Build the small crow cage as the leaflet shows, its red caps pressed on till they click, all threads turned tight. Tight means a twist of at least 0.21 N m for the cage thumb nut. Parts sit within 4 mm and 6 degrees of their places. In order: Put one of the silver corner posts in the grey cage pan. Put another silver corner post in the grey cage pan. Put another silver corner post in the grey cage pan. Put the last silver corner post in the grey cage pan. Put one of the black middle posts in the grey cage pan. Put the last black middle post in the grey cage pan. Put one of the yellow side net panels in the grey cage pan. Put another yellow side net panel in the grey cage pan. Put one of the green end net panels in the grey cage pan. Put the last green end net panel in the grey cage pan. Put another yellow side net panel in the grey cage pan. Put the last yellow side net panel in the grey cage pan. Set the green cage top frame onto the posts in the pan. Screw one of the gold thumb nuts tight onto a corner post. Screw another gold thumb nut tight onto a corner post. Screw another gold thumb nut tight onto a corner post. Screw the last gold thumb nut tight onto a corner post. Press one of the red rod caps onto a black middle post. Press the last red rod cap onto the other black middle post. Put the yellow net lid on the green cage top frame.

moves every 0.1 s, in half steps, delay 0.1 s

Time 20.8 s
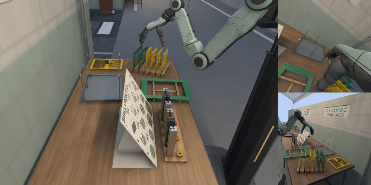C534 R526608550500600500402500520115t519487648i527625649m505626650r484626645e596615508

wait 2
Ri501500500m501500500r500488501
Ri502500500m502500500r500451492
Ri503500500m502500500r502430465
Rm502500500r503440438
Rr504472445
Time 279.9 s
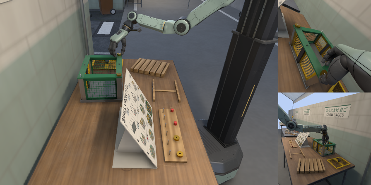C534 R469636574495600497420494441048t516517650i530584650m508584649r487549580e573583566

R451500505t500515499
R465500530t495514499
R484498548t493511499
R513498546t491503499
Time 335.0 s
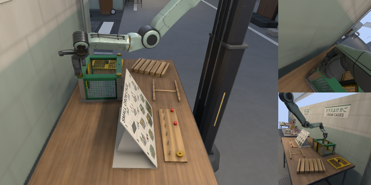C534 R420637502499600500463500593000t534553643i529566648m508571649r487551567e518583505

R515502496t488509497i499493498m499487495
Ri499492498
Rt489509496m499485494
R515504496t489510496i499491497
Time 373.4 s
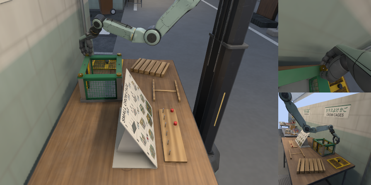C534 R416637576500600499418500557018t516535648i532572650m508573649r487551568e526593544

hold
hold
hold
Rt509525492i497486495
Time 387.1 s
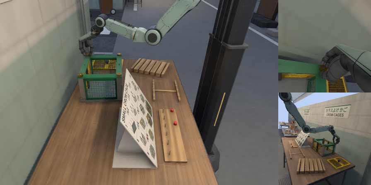C534 R416637575499600499409500541018t514535648i532571649m508574650r487550570e528594547

R501498503503536499500t512524493r500501498
R503498504502518501500t514524493i497491496m499485493r500502499
R502498505500506500500
Rt516524493
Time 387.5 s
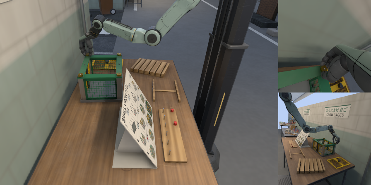C534 R416637575499600500419499559018t512536648i531569649m508575650r487551568e527593543

hold
Rt517525492m499484493
hold
Rt518525492
hold
Rt519525492
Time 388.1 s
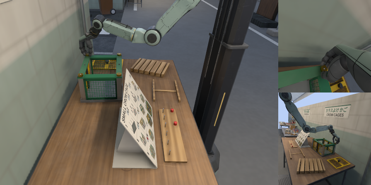C534 R416637575499600500419500558018t513535648i531570649m508575650r487552568e526593543

hold
Rt509513497i498495498m499492496
R502496505t499500500i500499500m500499500
Ri500501500m500501500
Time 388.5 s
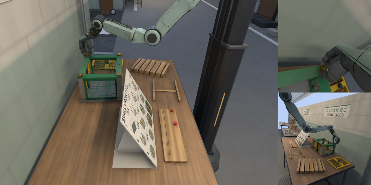C534 R416637575499600500419500558019t514535648i532570649m508575650r487552568e526593543

Rt500499500
Rm500501500
Rt500500499i499500499m500502500
R500494496t500496499i500504499m500505500r500500501
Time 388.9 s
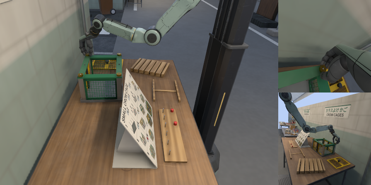C534 R416637576499600500420499559023t513533648i532573650m508576650r487552568e526593543

R498486490t504492500i500511500m500508500r500498505
R501474476500496500500t505493501i499514501m500508500r500497508
R503466457500492500500t505497501i499509501r500497508
R505466429501488498500i499503500r500499506
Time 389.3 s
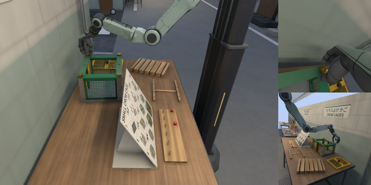C534 R416634574499600500419499559038t516526648i532583649m508584650r487550573e526593542

R509474400501484498500i500499500r500500504
R511484381500480500500t501501500
R511488372498478499500
R512490370499478497500
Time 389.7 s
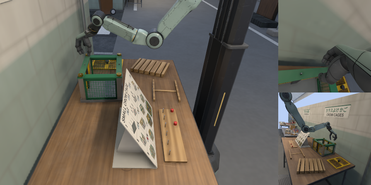C534 R418628553499600501413499549041t519526649i531586650m508586650r487549579e529596535

R510492369498478499500
R510496369498478499500
R512500370498478499500
R510506383500480500500
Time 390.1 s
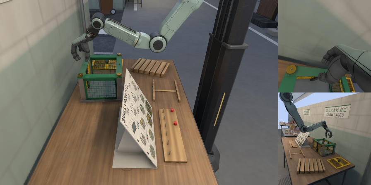C534 R420626524500600500406500533040t519527649i531585650m508586650r487549579e531597525

R508512406500484500500
R505516436498488499500
R503516466
R502512487
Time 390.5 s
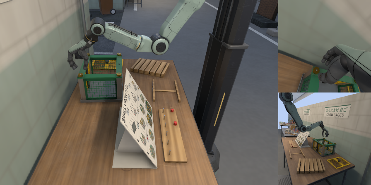C534 R422628503500600501402500521040t519527649i531585650m508586650r487549579e532597518

hold
hold
hold
hold
hold
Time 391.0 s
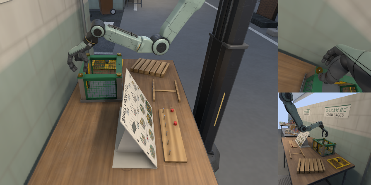C534 R422630501500600500402500521040t519527649i531585650m508586650r487549579e533597518

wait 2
R500508500
R499516502
R499524502500498500500
R500530500500496500500
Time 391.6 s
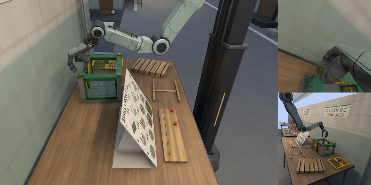C534 R422631501500600500402500521040t519527649i531585650m508586650r487549579e533598518

R500526500
R500516500
R500508500
hold
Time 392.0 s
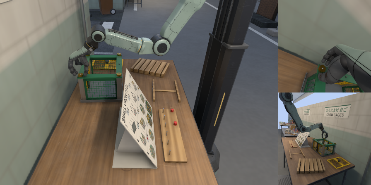C534 R422637501500600500402500519040t519527649i531585650m508586650r487549579e534598518

R500500500
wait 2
Rt500503500i500497500m500495499
Rt500505500i500495500m500494499
Rm500494500
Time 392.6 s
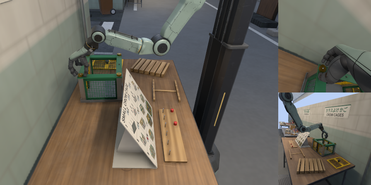C534 R422637501500600500402500519037t519528649i531584650m508583650r487549579e534599519

Rt500504500i500495500m500495500
Rt500504500i500495500m500495500
Rt500499500i500495500m500495500
Ri500495500m500495500
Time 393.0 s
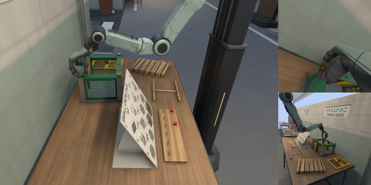C534 R422637501500600500402500519026t520532649i531577650m508577650r487549579e534599519

Ri500495500m500495500
Ri500495500m500499500
Rt500502500i499499500m500499500
Rt501514497i499495498m500494497r500500499
Rt502524494i498490496m499489495r500500496
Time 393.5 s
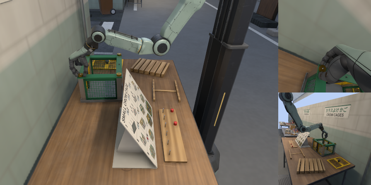C534 R422637501500600500402500519025t519530649i531573650m508574650r487549579e534598518

R500500500500510500500t502520495m499490496
R500500500500526500500t502522493i498489496m499489495r500500496
R500500500500542500500r500500497
R500500500500554500500t503521494r500500497
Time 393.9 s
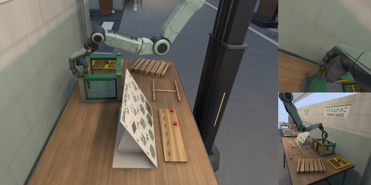C534 R422637501500600500404500528020t519533648i531572650m508572650r487549575e534598517

R500500500501558498500r500501497
R499498502501558498500t508523493i497489496m500488495r500501497
R501498503503556499500t510526492i497488496m499486494r500501497
R503498504502550501500t513529490i497488495m499484492r500501497
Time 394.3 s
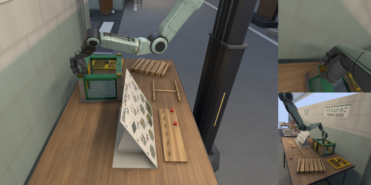C534 R422637501500600499424501565018t513535647i531570649m508573649r487550571e528593511

R503498504500536500500m499483492
Rt517529491r500501498
Rt517529490
hold
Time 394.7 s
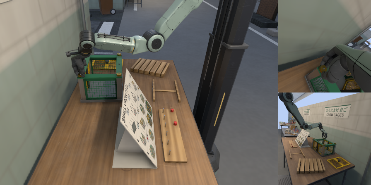C534 R422637501500600500443500582018t511535647i531570649m509573649r487551568e524589508

Rt517530490i497487495
hold
hold
Rt518530489
hold
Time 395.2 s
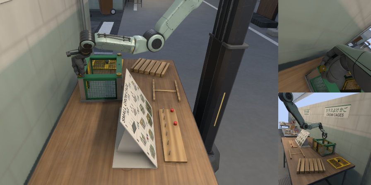C534 R422637501500600500442500582018t513535647i531571649m509572649r487551567e524589508

R500500500500504500500
Rt519531489i497486495
hold
R498498499t510516496i498493497m499492496
Rt499500500i500499500m500499500
R498496499t500499500i500500499m500501500
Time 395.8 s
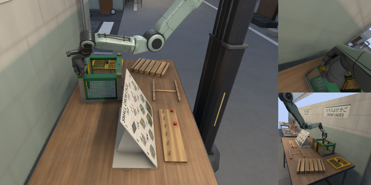C534 R422637502500600500443500582018t513535648i531571649m509572649r487551567e524589508

Ri500501500
Rt502500500m500501500
Rt502500500i500501500
R502496501t502496500i500505500m500505500r500500501
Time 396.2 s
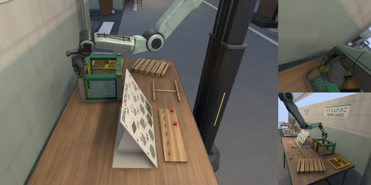C534 R422637501500600500443500582022t512532648i531573649m509574650r487551567e523589508

R502488501t505493500i500512500m500511499r500498506
R513474502t506493501i500511501m499511500r500499506
R530458506t505497501m499507500r500499507
R551452509t502500501r500499506
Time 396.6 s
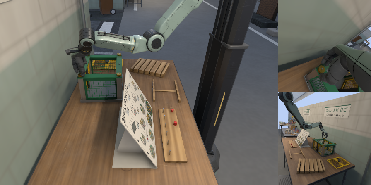C534 R423634502500600500444500583038t517526648i531583649m509584649r487550572e524589508

R568454511r500499505
R565464512t501501500r500499503
R549478508r500500502
R529488505
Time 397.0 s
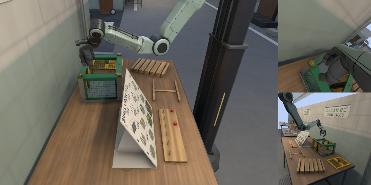C534 R435624504499600500443500583041t519526649i531585650m508586650r487549579e532596510

Rr500500501
hold
hold
hold
